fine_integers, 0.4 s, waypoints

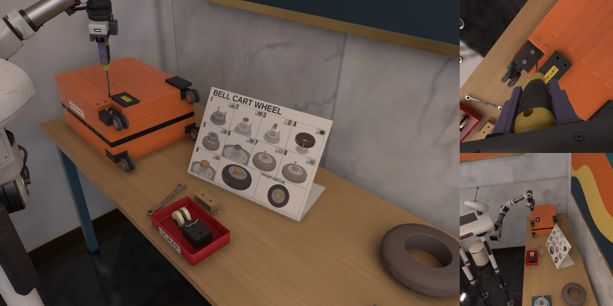R 759 86 380, 7 13 -99, 89 43 12, 33. Base. Camera -142 -635 745, 79 28 -55, 33 -94 0
75925,8622,38005,-16552,-26498,-2366,3290,0,0,0

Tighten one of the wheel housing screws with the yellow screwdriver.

74332,8874,35538,-13518,-28374,43,90,5,5,-1
